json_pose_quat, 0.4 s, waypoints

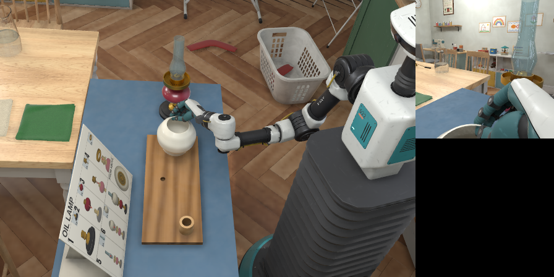R 490 -466 913, 65 -36 -67, -6 -90 43, 0, tips 14 41 123, 21 51 125, 5 57 125, -12 56 122, -28 52 109. Base. Camera 863 707 2121, -28 -63 -73, -95 31 9
{"arm": {"position": [0.490, -0.466, 0.913], "rotation": [0.215, 0.913, 0.050, 0.343], "gripper": 0.000, "thumb": [0.014, 0.041, 0.123], "index": [0.021, 0.051, 0.125], "middle": [0.005, 0.057, 0.125], "ring": [-0.012, 0.056, 0.122], "little": [-0.028, 0.052, 0.109]}, "base": [0.000, 0.000, 0.000]}

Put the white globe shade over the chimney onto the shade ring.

{"arm": {"position": [0.489, -0.466, 0.923], "rotation": [0.214, 0.913, 0.049, 0.344], "thumb": [0.021, 0.077, 0.103], "index": [0.019, 0.033, 0.116], "middle": [0.005, 0.047, 0.120], "ring": [-0.012, 0.050, 0.119], "little": [-0.028, 0.053, 0.109]}}
